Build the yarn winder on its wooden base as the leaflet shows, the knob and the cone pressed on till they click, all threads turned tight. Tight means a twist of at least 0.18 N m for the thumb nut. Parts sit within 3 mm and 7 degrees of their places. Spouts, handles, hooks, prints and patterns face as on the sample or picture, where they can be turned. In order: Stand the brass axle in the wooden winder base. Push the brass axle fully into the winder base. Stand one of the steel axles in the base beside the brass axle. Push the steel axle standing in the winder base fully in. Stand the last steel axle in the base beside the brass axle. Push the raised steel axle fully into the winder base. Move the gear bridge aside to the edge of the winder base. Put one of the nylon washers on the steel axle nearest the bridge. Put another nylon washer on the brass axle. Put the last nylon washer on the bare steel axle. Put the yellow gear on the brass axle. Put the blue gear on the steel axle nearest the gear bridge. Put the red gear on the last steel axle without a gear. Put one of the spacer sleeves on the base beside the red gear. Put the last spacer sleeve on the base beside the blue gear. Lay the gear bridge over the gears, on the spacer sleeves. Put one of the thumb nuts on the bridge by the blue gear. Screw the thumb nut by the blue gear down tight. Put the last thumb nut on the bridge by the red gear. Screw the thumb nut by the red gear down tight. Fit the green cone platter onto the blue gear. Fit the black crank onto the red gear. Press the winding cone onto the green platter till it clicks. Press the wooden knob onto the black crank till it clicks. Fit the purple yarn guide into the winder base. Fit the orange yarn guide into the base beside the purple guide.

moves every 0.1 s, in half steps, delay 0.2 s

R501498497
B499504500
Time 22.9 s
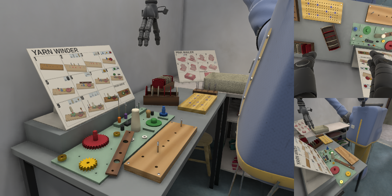C517 R503509507500600500457500410152t500408677i515590678m485590678e611408532

B498513500
B495526501
B493539502
B491549502
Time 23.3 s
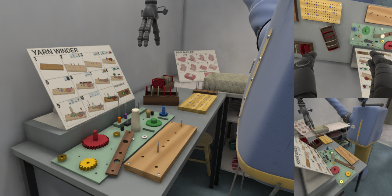C517 R503509504500600499457500410152t500408677i515590678m485590678e611408530

B490556502
B489562502
B489562502
R502498499 B489560502
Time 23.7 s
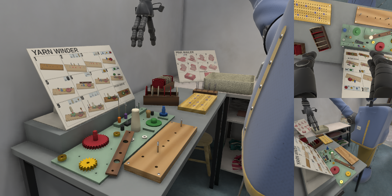C517 R496509481500600500458500409152t500408677i515590678m485590678e604407510

B489556503
B491547502
B493537502
B496525501
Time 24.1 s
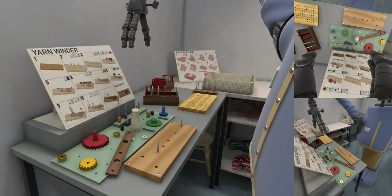C517 R489509456500600500458500409152t500408677i515590678m485590678e597408486

B498512500
hold
hold
hold
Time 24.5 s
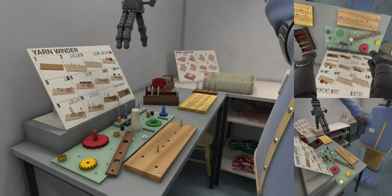C517 R486509447500600500459500409152t500408677i515590678m485590678e594408475

hold
hold
hold
hold
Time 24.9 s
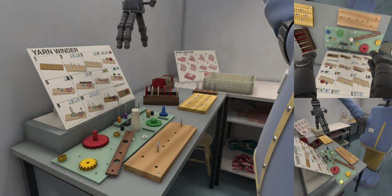C517 R487509447500600500459500409152t500408677i515590678m485590678e594408475

hold
hold
R501496497 B500501500
R502496499
